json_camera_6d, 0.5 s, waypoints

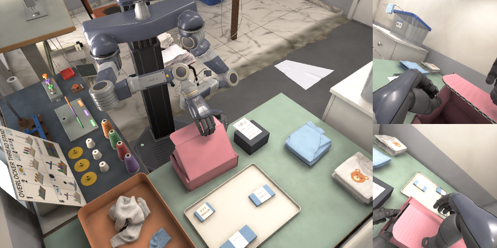R 76 4 1123, 12 70 70, 51 56 -65, 70, tips 15 4 125, 21 89 125, 4 89 125, -12 90 122, -27 92 108. L 154 33 1215, 25 90 -37, -92 33 19, 0, tips 16 -38 125, 20 -54 126, 5 -49 125, -12 -50 121, -27 -49 109. Base. Camera 1077, -8 -65 -76
{"right": {"position": [0.076, 0.004, 1.123], "rotation": [0.850, -0.442, 0.288, 0.512, 0.562, -0.649], "gripper": 0.070, "thumb": [0.015, 0.004, 0.125], "index": [0.021, 0.089, 0.125], "middle": [0.004, 0.089, 0.125], "ring": [-0.012, 0.090, 0.122], "little": [-0.027, 0.092, 0.108]}, "left": {"position": [0.154, 0.033, 1.215], "rotation": [-0.293, -0.294, -0.910, -0.923, 0.334, 0.190], "gripper": 0.000, "thumb": [0.016, -0.038, 0.125], "index": [0.020, -0.054, 0.126], "middle": [0.005, -0.049, 0.125], "ring": [-0.012, -0.050, 0.121], "little": [-0.027, -0.049, 0.109]}, "base": [0.000, 0.000, 0.000]}

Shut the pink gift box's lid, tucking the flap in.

{"right": {"position": [0.073, 0.006, 1.131], "rotation": [0.873, -0.411, 0.263, 0.473, 0.580, -0.663], "gripper": 0.070, "thumb": [0.015, 0.004, 0.125], "index": [0.021, 0.090, 0.125], "middle": [0.004, 0.089, 0.126], "ring": [-0.012, 0.089, 0.122], "little": [-0.027, 0.092, 0.108]}, "left": {"position": [0.145, 0.019, 1.225], "rotation": [-0.296, -0.292, -0.910, -0.923, 0.334, 0.193], "gripper": 0.008, "thumb": [0.016, -0.033, 0.125], "index": [0.019, -0.058, 0.127], "middle": [0.005, -0.054, 0.125], "ring": [-0.012, -0.055, 0.121], "little": [-0.027, -0.053, 0.109]}, "base": [0.000, 0.000, 0.000]}
